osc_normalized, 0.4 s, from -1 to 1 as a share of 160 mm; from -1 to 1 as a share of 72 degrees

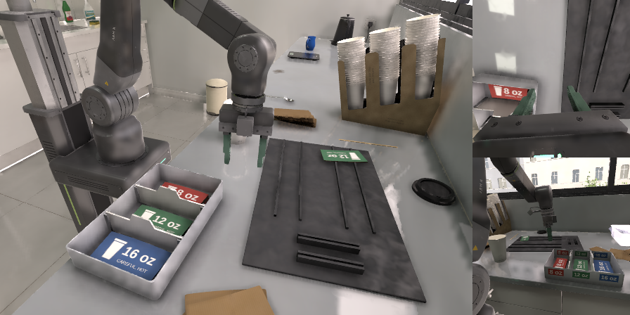R 509 -128 107, 1 -8 -100, 98 18 0, 64. Base. Camera 630 -626 448, -22 80 -55, 96 29 4

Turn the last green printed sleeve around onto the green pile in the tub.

[0.379, 0.473, -0.027, 0.017, 0.011, 0.429, -0.16, 0.000, 0.000, 0.000]
